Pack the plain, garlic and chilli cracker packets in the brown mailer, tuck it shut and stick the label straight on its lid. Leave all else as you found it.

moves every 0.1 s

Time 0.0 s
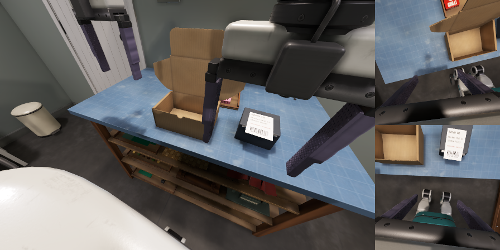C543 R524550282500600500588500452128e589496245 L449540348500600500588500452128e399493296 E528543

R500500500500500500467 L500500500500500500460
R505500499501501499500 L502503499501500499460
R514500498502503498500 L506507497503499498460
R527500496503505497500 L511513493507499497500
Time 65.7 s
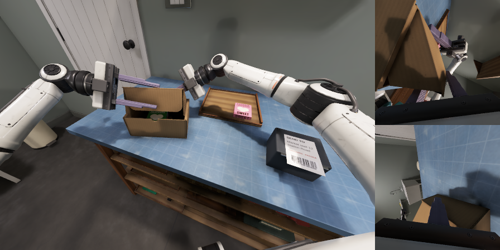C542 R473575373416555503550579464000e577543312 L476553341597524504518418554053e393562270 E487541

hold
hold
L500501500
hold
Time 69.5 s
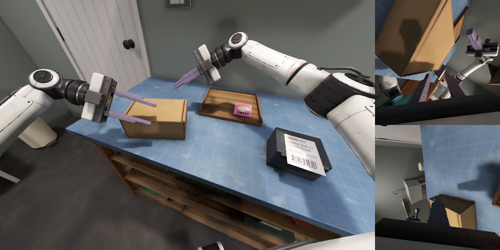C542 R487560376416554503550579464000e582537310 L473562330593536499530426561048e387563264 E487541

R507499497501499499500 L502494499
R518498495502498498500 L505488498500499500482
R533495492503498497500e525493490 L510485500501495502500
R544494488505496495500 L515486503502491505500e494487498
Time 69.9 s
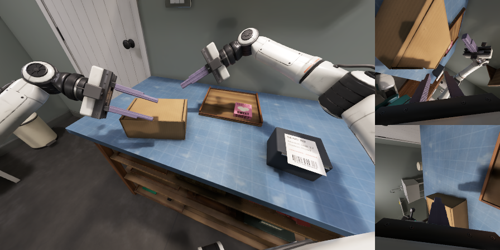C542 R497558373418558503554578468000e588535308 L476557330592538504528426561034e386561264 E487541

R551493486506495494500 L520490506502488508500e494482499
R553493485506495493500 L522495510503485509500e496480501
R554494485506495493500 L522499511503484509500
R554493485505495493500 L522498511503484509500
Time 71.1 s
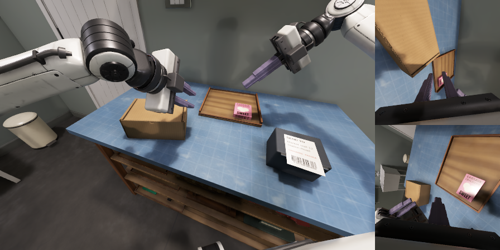C542 R551552358433574505574567495000e616532288 L505557342544564563513426566030e402531279 E487541

R500501500 L519503510504483510500
L519504509504483510500
L519505508503484509500
L518505507502485508500e554497511
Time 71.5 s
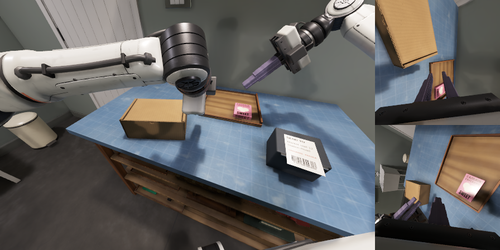C542 R551552358433574504574567495000e615532288 L513559346517565574508424565030e425523285 E487541

L513503505502488506500e541503507
L508502503502493504500e527505504
L503501502501497502500
L501501500
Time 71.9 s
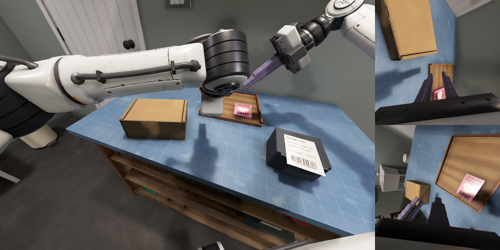C542 R551552358433574504574567495000e615532288 L516560347507564576505424564030e438525287 E487541

hold
hold
B499500499
B492500491
B481500476
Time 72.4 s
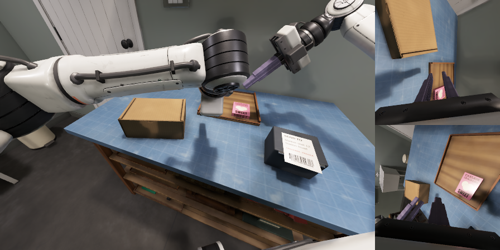C542 R551552358433574504574567495000e615532290 L516560347507565576505424564030e437524287 E487541

L502499498 B467501460
R503498498 L503499498 B456502447
B449503438
R501499499 B445504433
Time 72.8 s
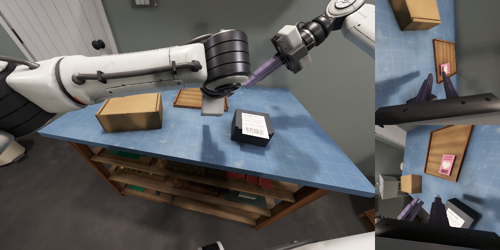C542 R552552358433574504574567495000e613532294 L517560347507565576505424564030e435525289 E487541

L500499500 B445504433
B449503437
B457502446
B467501459
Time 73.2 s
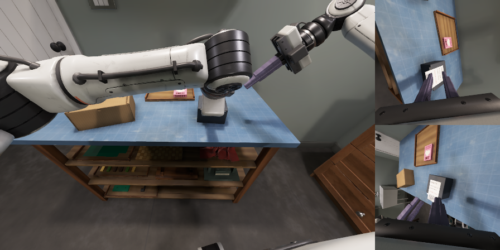C542 R552552358433574505574567495000e614532292 L517559347507564576505423564030e436525289 E487541

R498501501 L498501501500500500500 B480501474
hold
R497501502 L497501502
L498501502
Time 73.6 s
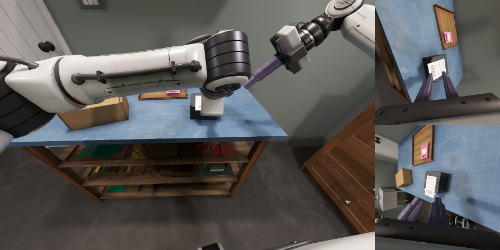C542 R551552358433574504574567495000e616532288 L516559347507564576505423564030e438524287 E487541

hold
hold
hold
L500501500
L501507499e501510502
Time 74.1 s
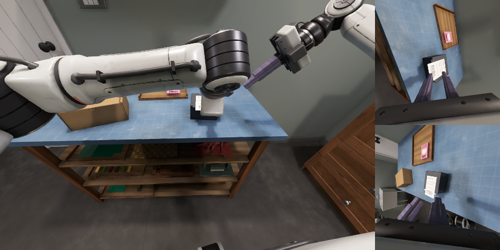C542 R551552358433574504574567495000e615532288 L517560347507564576505423564030e438525287 E487541

L501515499e502521504
L502522501e504532505
L503525504500499500500e505536504
L503522510e508533503
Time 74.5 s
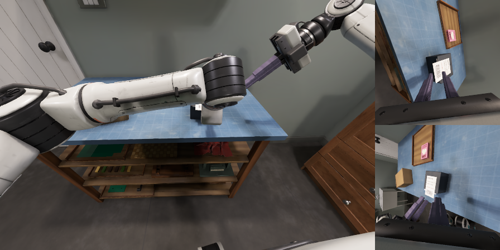C542 R551551358433574504574567495000e615532288 L517568348506565576505424564030e439537289 E487541

L502514515e508523501
L500504516e506514500
L500496513e505507500
L501492508
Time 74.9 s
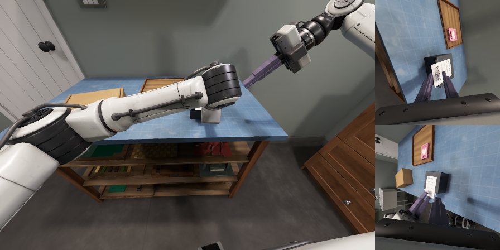C542 R551551358433574504574567495000e615532288 L518571354506565576505424565031e442544289 E487541

L501493505
L500496503501500500470
L500498500
hold
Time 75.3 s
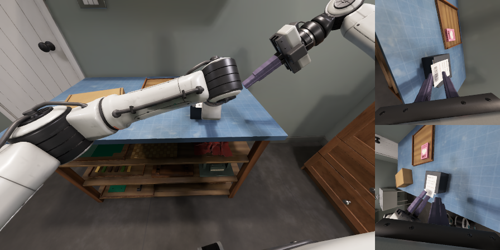C542 R551551358433574504574567495000e615532288 L518569355506564576505423564030e442543289 E487541

hold
hold
hold
L500497499
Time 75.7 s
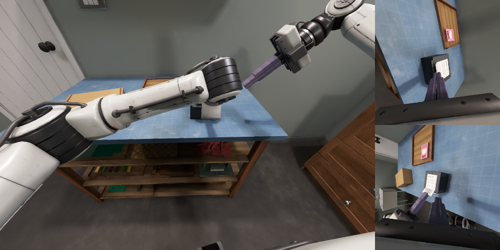C542 R551551358433574504574567495000e615532288 L518568355506563577505423563000e442543289 E487541

L500489500
L500476501
L500465502
L500464503
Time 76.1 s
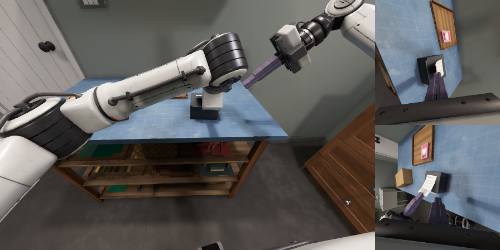C542 R551551358433574504574567495000e615532288 L518559356506564577505423564000e444538289 E487541

L501473502e506482499
L500484501e503487499
L500492501
hold
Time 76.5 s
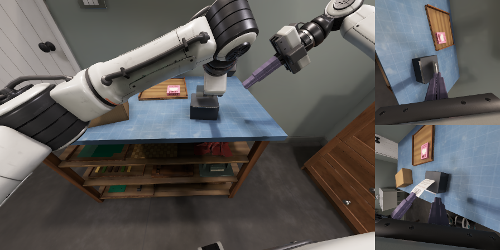C542 R551552358433574504574567495000e615532288 L518551357506564576505423564000e446533289 E487541

L500499500
hold
hold
L500500500
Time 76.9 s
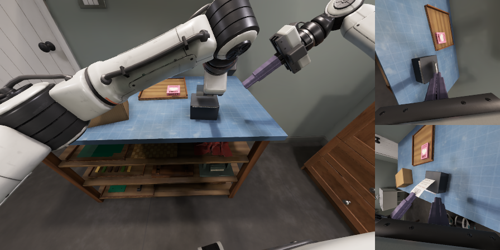C542 R551552358433574504574567495000e615532288 L518550357506564577505423564000e445533289 E487541

hold
B502500504
B508500516
B515500532
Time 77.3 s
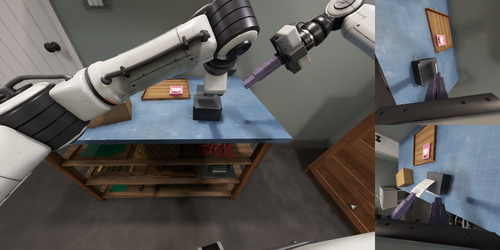C542 R551551358433574505574567495000e616532286 L518550357506564577505423564000e446533289 E487541

R497501502 L498501502 B522501547
L498501501 B528502558
B531502565
B532502567
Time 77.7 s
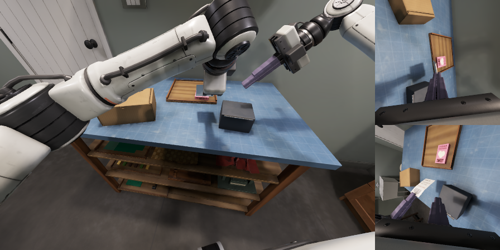C542 R551552358433574504574567495000e617532284 L518550357506564577505423564000e448533288 E487541

L499500500 B530502564
B527501557
L500499499 B522501547
L502499499 B515501533
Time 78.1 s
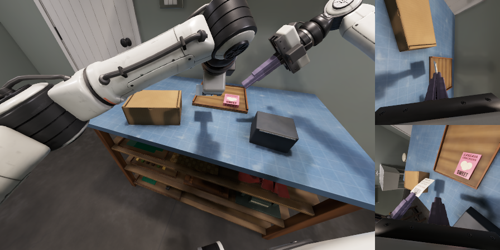C542 R551552358433574504574567495000e616532286 L518550357506564576505423564000e446533288 E487541

B507500516
R502499498 L502499499
hold
hold
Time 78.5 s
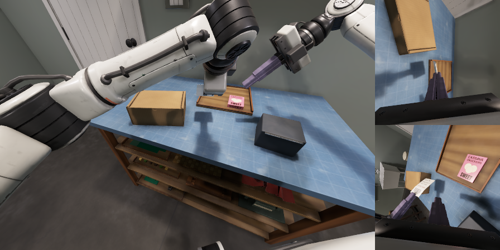C542 R551552358433574504574567495000e615532289 L518550357506564577505423564000e445533289 E487541

hold
hold
hold
R489501503 L491495502
R475502506 L481490504
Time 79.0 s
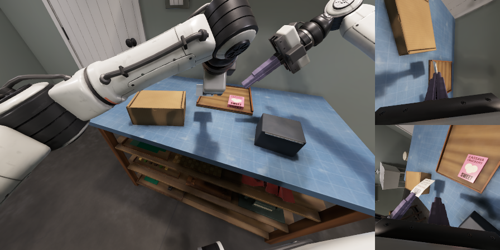C542 R550552358433574504574567495000e614532289 L517549357506564577505423564000e444533289 E487541

R460504510 L467487506
R451505513 L456486508500499500500
R446505514 L448489510e460498496
R446505514e471495520 L446494511
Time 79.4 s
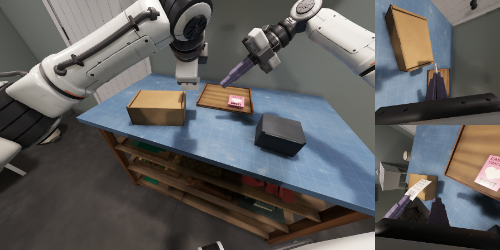C542 R530554363433574504574567495000e605531298 L499544361505564577504423564000e430532288 E487541

R447505515e467494521 L446498511
R447505514e464496521 L447503510499499500500
R448506513e463498518 L453510506
R450506512501500500500e463498515 L462518500500499500500
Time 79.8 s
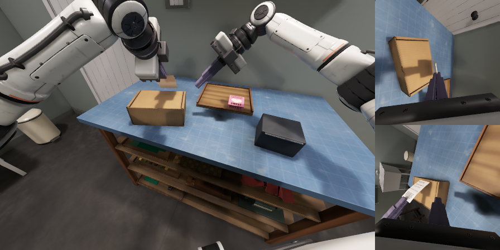C542 R506556370433575504574567495000e589529307 L476545365505565576504424564000e413536284 E487541

R451506510e462498513 L477523492
R451507507e462499511 L490526486
R451509505500500501500e462501508 L497526486
R452510503 L499524488
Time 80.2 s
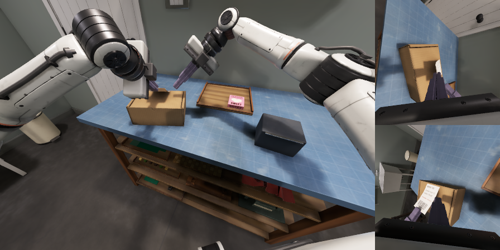C542 R485560373433575503574567496000e572529312 L470556360505564577504423564000e404544280 E487541

R454512500 L500522492
R459512498 L500519495
R470508498 L500513498
R482504499 L500507499
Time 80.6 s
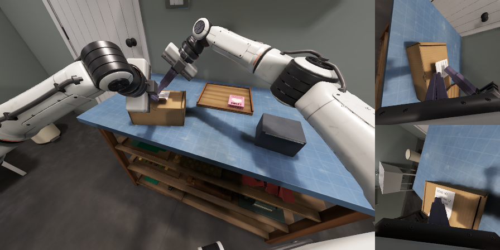C542 R467564373433574503574567496000e558530313 L470564358505564577504423564000e403549279 E487541

R492502500
hold
hold
hold
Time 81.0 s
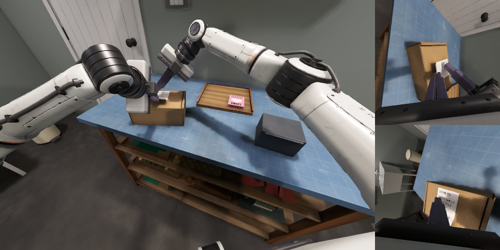C542 R465565373433574504574567496000e557531313 L470564357505564577504423564000e402549279 E487541

R500505503500501500500
R500510505500502500500
R500510504
R500506502 L500501500499500500513
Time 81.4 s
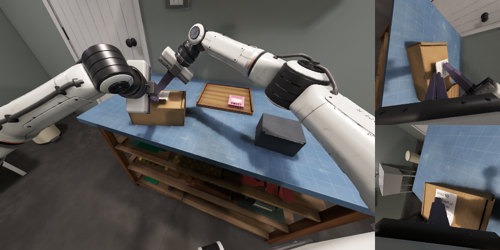C542 R465567374433574505574567494000e557532314 L470564358505564577504423564000e402549279 E487541

hold
hold
hold
hold
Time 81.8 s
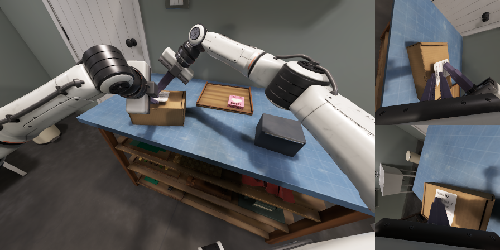C542 R465567374433574505574568494000e557532314 L470565358505564576504423564013e402549279 E487541

hold
hold
L500497495
L499495491
